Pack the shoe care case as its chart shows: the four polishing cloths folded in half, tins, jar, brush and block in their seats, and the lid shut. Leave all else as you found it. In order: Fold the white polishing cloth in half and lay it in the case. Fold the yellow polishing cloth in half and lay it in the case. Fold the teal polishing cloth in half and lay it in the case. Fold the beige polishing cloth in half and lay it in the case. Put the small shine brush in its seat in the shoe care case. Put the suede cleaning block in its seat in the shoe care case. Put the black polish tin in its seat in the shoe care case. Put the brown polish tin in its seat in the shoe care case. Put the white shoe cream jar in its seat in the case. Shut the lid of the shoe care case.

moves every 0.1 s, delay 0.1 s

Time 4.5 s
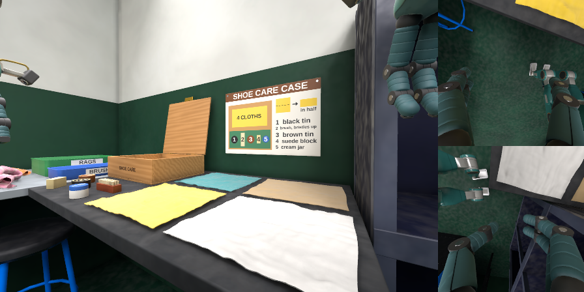C501 R551489290500600500533500595041t500470645i512529646m488529646e613430250 L403498320506600500595494468126t500575645i512426647m488426647e362458260 E519501

R500501500 L504505501500501496500e498512501
L505505501500501496500e498512501
L506505501500501495500e499511502
L507506502500501495500e499513503
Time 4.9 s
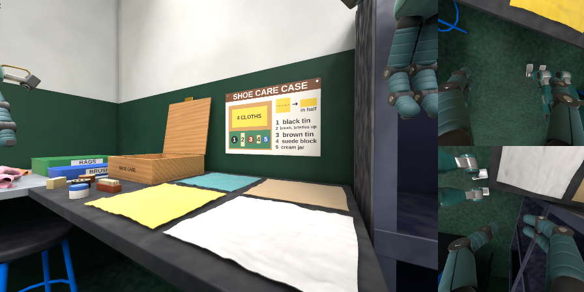C501 R551489290500600500533500595041t500470645i512529646m488529646e613431250 L406500321512599500594489467126t500575645i512426647m488426647e362463261 E519501

L508506502500501495500e499516504
L510506502500501494500e500514505
L511506503500502494500e500514505
L512507504500502494500e501517508
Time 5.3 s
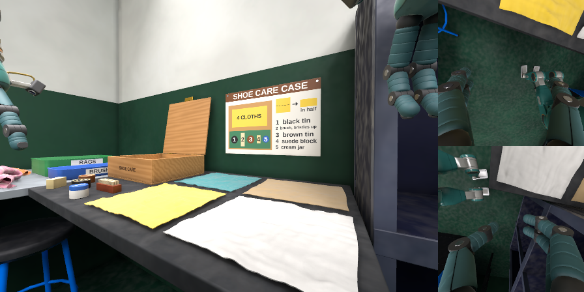C501 R551489290500600500533500595041t500470645i512529646m488529646e613431250 L410503322520598499592481465126t500575645i512426647m488426647e362469262 E519501

L514507504500503493500e502519510
L516506504500503493500e502517510
Re500501501 L517506504500504493500e503517511
L519505504500504493500e505517513
